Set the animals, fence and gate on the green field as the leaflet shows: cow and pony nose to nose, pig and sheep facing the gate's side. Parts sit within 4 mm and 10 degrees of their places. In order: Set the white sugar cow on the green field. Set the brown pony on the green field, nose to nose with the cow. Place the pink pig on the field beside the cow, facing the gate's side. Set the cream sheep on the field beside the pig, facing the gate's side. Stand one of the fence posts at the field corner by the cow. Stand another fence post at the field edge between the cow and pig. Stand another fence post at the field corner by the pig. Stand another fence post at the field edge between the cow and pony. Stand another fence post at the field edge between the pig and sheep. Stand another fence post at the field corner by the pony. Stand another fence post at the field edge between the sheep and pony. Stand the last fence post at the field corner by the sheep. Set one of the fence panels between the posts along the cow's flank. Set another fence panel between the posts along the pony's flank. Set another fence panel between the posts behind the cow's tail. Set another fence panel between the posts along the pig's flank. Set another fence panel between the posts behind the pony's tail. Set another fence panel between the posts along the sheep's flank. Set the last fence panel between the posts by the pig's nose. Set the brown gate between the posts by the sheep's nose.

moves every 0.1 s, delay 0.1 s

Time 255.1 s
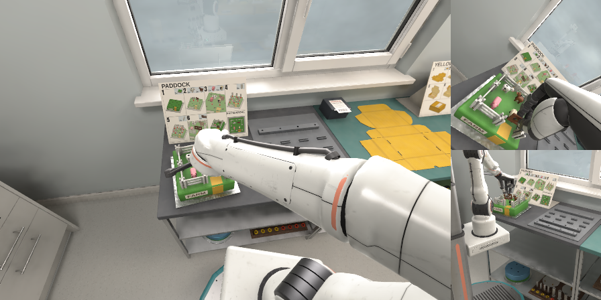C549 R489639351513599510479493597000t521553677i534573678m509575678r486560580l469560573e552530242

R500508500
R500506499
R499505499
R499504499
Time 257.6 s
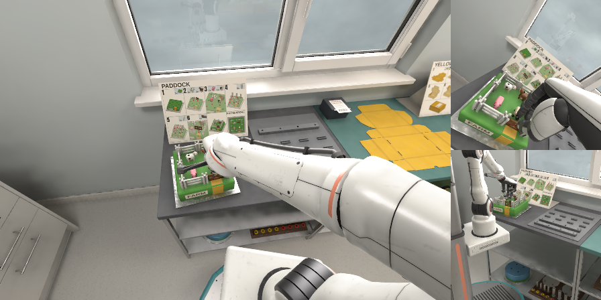C549 R491640351500600506481494598008t521549677i534578679m509579678r486560581l468560573e553531238

R521464520500501500500i500502499r500496506l502495506
R529475527r500499507l501497506
R534485531l501499505
R536492533t500501500r500501505
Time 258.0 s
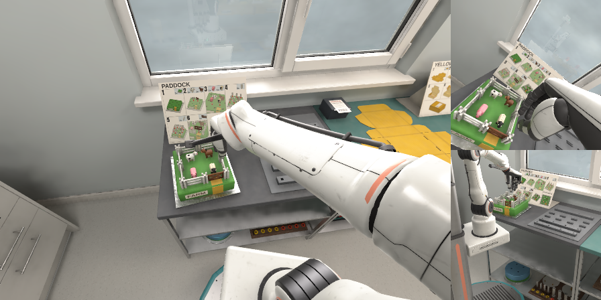C549 R500627361499600506481494598009t521551677i534581678m509581678r486557590l470555581e550531236

R536495533
R535497531501500499500r500500502l500500501
R532498528
R525498522
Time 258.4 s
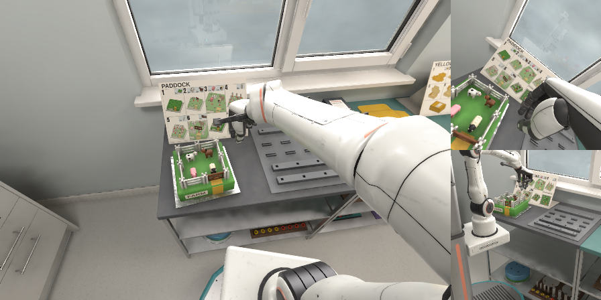C549 R513625373499600505481495598008t521552677i534581678m509581678r486557593l470555584e545530242

R517499514
R509499506
hold
hold
